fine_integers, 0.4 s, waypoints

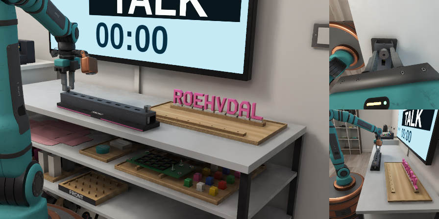R 307 421 82, 0 0 -100, 75 66 0, 34. Base. Camera 14 -1197 416, 40 88 -25, 91 -41 3
30705,42143,8242,-12960,-28589,65,3427,0,0,0

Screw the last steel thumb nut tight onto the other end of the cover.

30684,42155,8282,2622,-31317,43,3427,-6,5,0
